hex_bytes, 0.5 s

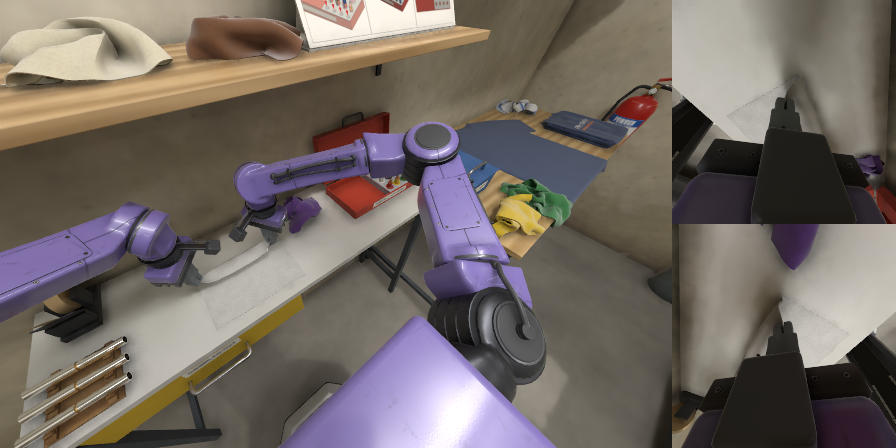R -179 487 389, -8 99 11, 97 10 -24, 2. L -343 488 261, -8 99 10, 0 -10 100, 2. Base. Head -38 48. Camera 556, 0 74 67, 100 0 0

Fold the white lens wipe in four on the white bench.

64DA6286572D74A6FFFED6155CF85E8CA748904FF6800800800800800
